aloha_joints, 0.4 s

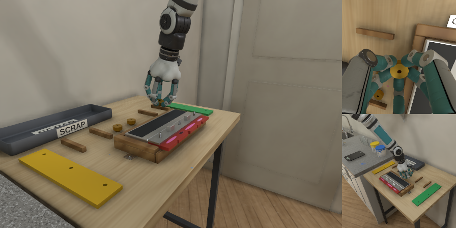R joints 36 53 96 -3 15 -146, 558 -360 79, 21 -17 -96, -37 90 -24, 24, tips 0 -19 145, 19 -6 145, 12 16 146, -12 16 145, -18 -6 145. Torso joints 882. Base. Camera 396 293 258, 17 -93 -32, -98 -19 3
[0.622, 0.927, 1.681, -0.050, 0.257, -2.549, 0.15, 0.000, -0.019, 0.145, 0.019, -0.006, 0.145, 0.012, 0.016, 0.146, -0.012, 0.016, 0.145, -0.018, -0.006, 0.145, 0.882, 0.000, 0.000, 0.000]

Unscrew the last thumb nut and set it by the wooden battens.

[0.589, 1.189, 1.173, -0.002, 0.743, -2.468, 0.06, 0.000, -0.010, 0.139, 0.006, 0.000, 0.137, 0.003, 0.002, 0.137, -0.001, 0.004, 0.137, -0.003, -0.002, 0.137, 0.882, 0.000, 0.000, 0.000]
